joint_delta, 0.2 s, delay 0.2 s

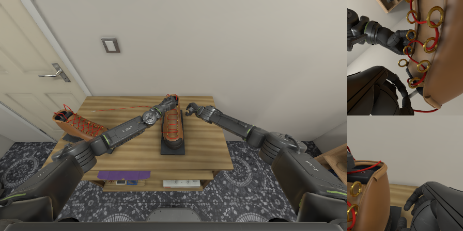R joints 52 28 -76 69 27 -24 91, 657 -76 121, 19 59 -79, 97 -22 7, 6, tips 14 26 90, 15 52 91, 6 37 62, -8 34 56, -18 33 50. L joints 45 24 -68 76 -68 -12 32, 672 23 219, 100 1 -7, -1 100 0, 0, tips 15 -34 90, 17 -46 91, 6 -37 57, -8 -35 51, -18 -33 45. Torso joints 848. Base. Head 0 50. Camera 132 0 714, 64 0 -77, 0 -100 0

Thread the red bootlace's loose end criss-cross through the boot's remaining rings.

R500500500499501500500500t500500500i500500500m500500500r500500500l500500500 L500500500499501500500507t500509501i498492501m500501505r500500504l501500504 B500500500 E500500
